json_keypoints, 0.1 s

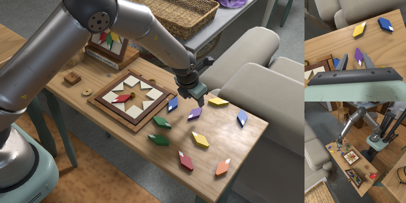R 620 -236 73, 37 -9 -93, -23 -97 0, 46. Base. Camera -35 -566 809, 54 44 -72, 63 -78 0
{"arm": {"points": [575.9, -225.6, 184.0, 627.3, -203.9, 72.7, 612.3, -268.2, 72.8]}, "base": [0.0, 0.0, 0.000]}

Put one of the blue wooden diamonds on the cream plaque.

{"arm": {"points": [599.1, -277.8, 183.6, 647.5, -250.4, 72.3, 639.3, -316.0, 72.2]}}
